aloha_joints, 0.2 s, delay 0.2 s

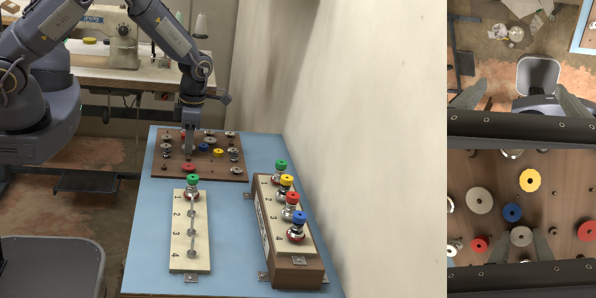R joints -6 45 2 96 -30 46 31, 494 -150 875, 0 0 -100, -3 -100 0, 35. L joints -21 1 -4 105 -19 80 21, 356 207 1123, 0 0 -100, 0 -100 0, 110. Torso joints 530. Base. Camera 430 -1270 1451, 13 88 -46, 99 -9 11
[-0.361, 0.020, -0.076, 1.831, -0.339, 1.404, 0.361, 1.00, -0.105, 0.781, 0.027, 1.671, -0.519, 0.809, 0.536, 0.32, 0.530, 0.000, 0.000, 0.000]

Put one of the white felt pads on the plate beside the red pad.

[-0.361, 0.019, -0.075, 1.832, -0.339, 1.404, 0.361, 1.00, -0.110, 0.752, 0.035, 1.666, -0.508, 0.844, 0.526, 0.25, 0.530, 0.000, 0.000, 0.000]
